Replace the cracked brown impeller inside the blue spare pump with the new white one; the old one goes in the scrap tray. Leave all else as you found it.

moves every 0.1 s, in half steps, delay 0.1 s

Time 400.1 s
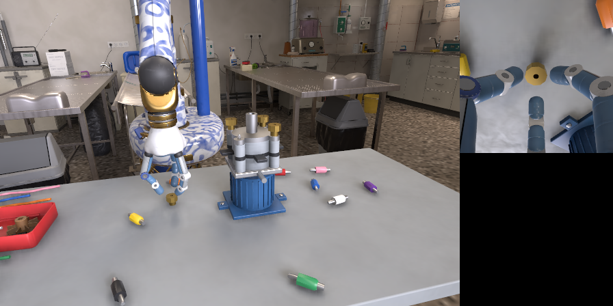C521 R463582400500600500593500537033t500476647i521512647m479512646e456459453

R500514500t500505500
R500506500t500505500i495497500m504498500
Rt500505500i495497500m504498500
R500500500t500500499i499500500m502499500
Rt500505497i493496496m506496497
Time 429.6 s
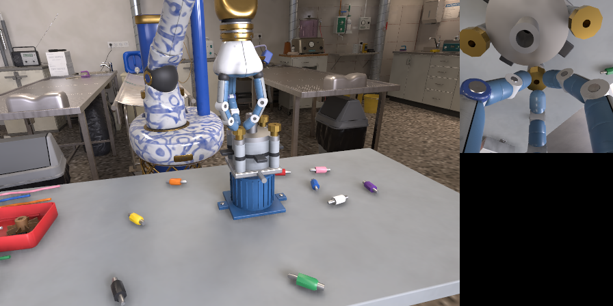C521 R503539388500600499508499400015t500485646i514508647m488508646e477460464

R500510502500622500500e530510510
R502512502500620500500i498499500m496498502e527510510
R502512502500622500500m495498502e527512508
R502512502502622500500e529514508
R502512502502620500500
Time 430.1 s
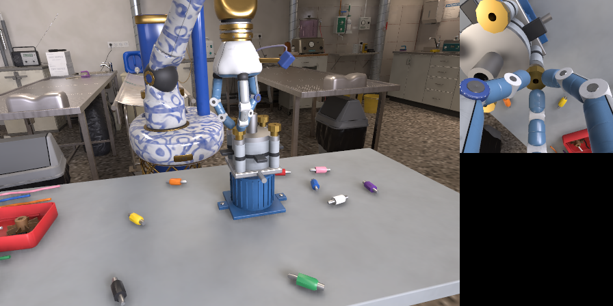C521 R503539388500600499413500450015t500484647i514507647m488507646e484462466

R502512500500622500500t500501500i498500499m495498502
R502512500500620500500m494499502
R502512500500622500500
R502512500500620500500
R502510500500586500500i499501499
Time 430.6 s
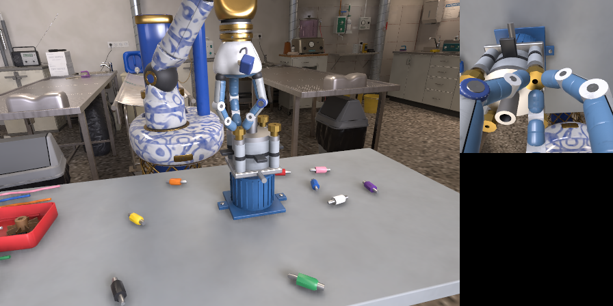C521 R503539388500600500417500556015t500484647i513507646m487507646e491466468

R502510498500538500500t500502500i499501500
hold
R500510500
Rm495500503
Rt500499500i500501500m494500503
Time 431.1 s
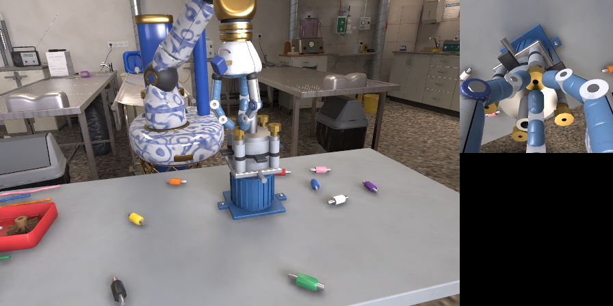C521 R503539388501600500436501576015t500485647i513508646m487507646e492466469

R502486500500496500500t500493500i506504500m488504502e504502503
R502454502500490500500t500486500i513507500m481508502
R501440515500458502500t500483500i516508500m485510499
R502452527500416500500t500483499i516509500m488509498
R506470532502394500500t500485499i514508500m491508498
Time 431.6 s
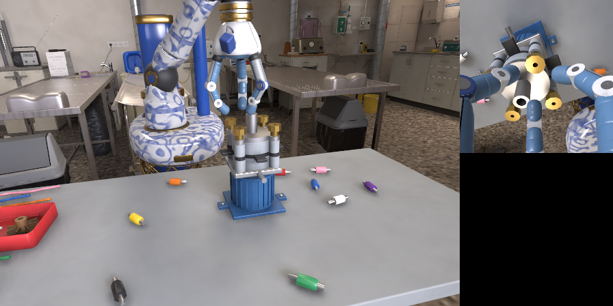C521 R503530391500600499419501558046t500469647i525515646m470515648e489464470

R503478533502388500500t500490500
R503480535500386500500
R505480536500386500500
R505480534500388500500
R505482534502386500500i501500500
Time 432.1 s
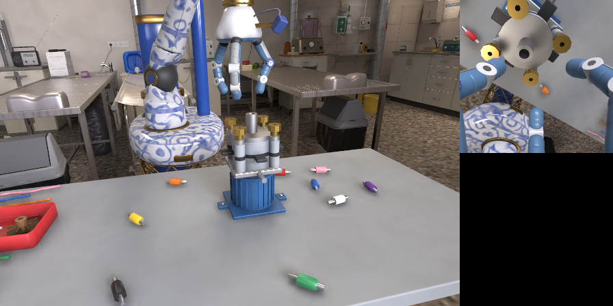C521 R505523401500600499415500447070t500457647i537521646m463521646e476454478

R503482535502388500500e472482517
R503480533502388500500e474484519
R505480534500386500500
R505482534502386500500
R505480536502386500500
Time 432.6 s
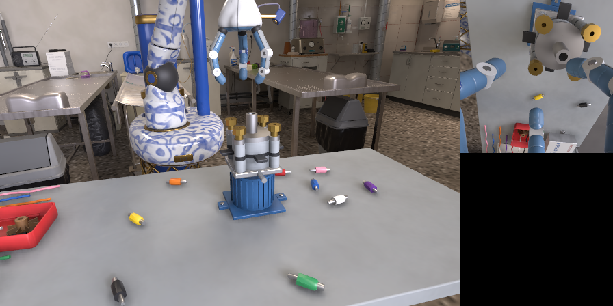C521 R506519409500600499497499400070t500457647i537521646m463521646e469450482

R503480533502388500500
R503482533502392500500
R504484531500398500500
R503486525500418500500
R503490517502444500500
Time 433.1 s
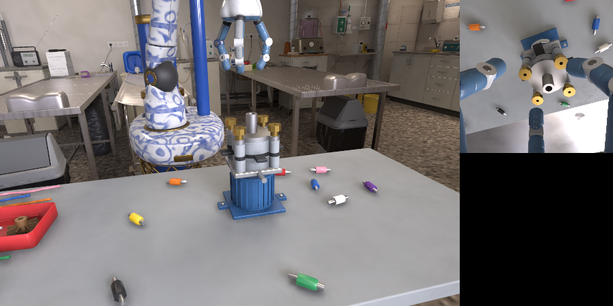C521 R507513419500600499586499449070t500457647i537521646m463521646e460446486

R502496509502468500500
hold
hold
hold
hold
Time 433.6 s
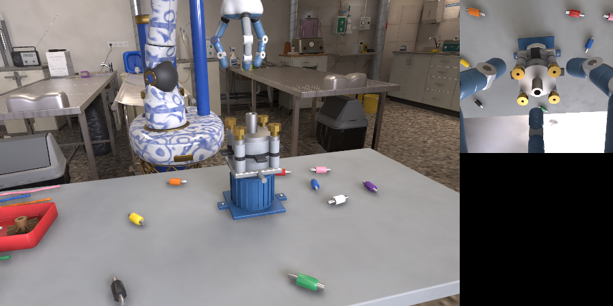C521 R507513420500600500593500462070t500457647i537521646m463521646e460446487

hold
hold
hold
hold
hold
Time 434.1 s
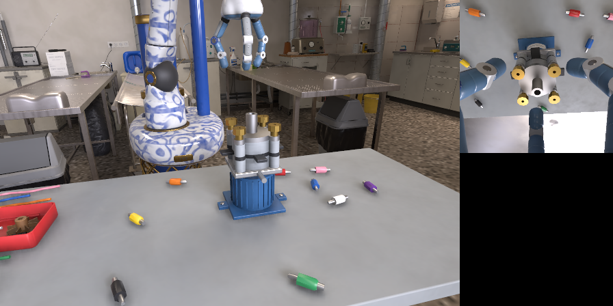C521 R507513420500600500592500462070t500457647i537521646m463521646e460446486

done
